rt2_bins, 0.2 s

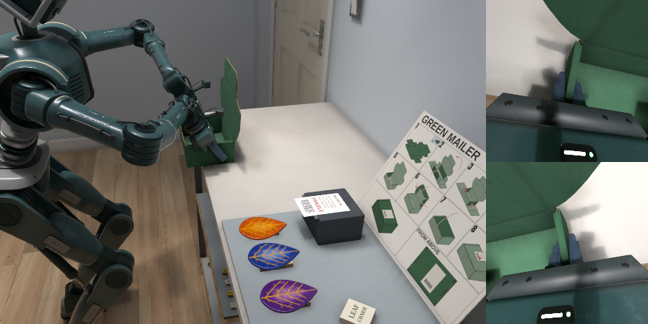R 531 -122 808, 55 0 -83, 0 -100 0, 10. L 524 98 806, 53 0 -85, 0 -100 0, 9. Base. Camera 328 -1344 1479, 19 85 -49, 98 -22 0

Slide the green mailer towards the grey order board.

0 128 127 123 128 128 129 238 128 128 128 128 128 128 255 128 128 128
